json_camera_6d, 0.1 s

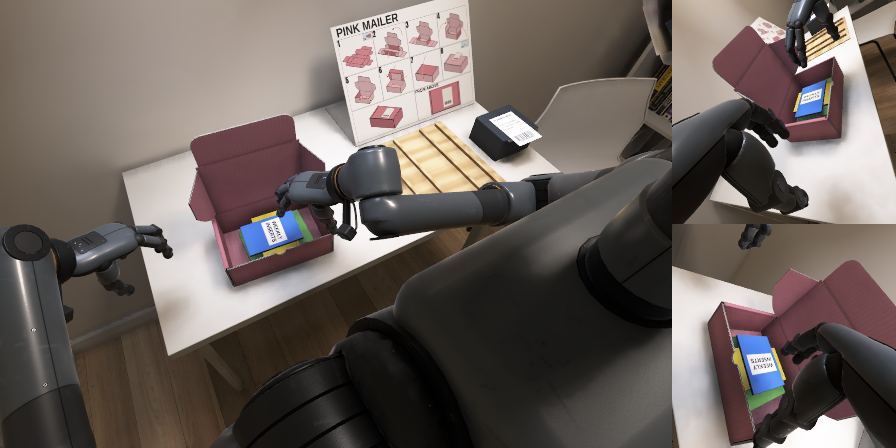R -54 -12 728, -5 46 88, -91 -39 15, 93, tips 17 -8 123, 29 102 125, 6 102 125, -17 101 121. L -328 77 643, 8 48 88, -53 76 -37, 65, tips 16 -6 123, 27 -88 125, 6 -88 124, -13 -40 66. Base. Camera 1501, 0 -59 -81
{"right": {"position": [-0.054, -0.012, 0.728], "rotation": [-0.410, 0.798, -0.442, -0.911, -0.385, 0.150], "gripper": 0.093, "thumb": [0.017, -0.008, 0.123], "index": [0.029, 0.102, 0.125], "middle": [0.006, 0.102, 0.125], "ring": [-0.017, 0.101, 0.121]}, "left": {"position": [-0.328, 0.077, 0.643], "rotation": [0.843, 0.438, -0.312, -0.532, 0.763, -0.366], "gripper": 0.065, "thumb": [0.016, -0.006, 0.123], "index": [0.027, -0.088, 0.125], "middle": [0.006, -0.088, 0.124], "ring": [-0.013, -0.040, 0.066]}, "base": [0.000, 0.000, 0.000]}

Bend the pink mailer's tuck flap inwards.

{"right": {"position": [-0.049, -0.012, 0.729], "rotation": [-0.321, 0.839, -0.439, -0.945, -0.315, 0.090], "gripper": 0.093, "thumb": [0.017, -0.008, 0.123], "index": [0.028, 0.101, 0.124], "middle": [0.006, 0.102, 0.125], "ring": [-0.018, 0.102, 0.121]}, "left": {"position": [-0.328, 0.077, 0.643], "rotation": [0.843, 0.438, -0.312, -0.532, 0.763, -0.367], "gripper": 0.066, "thumb": [0.017, -0.006, 0.123], "index": [0.027, -0.088, 0.125], "middle": [0.006, -0.088, 0.124], "ring": [-0.013, -0.040, 0.067]}, "base": [0.000, 0.000, 0.000]}
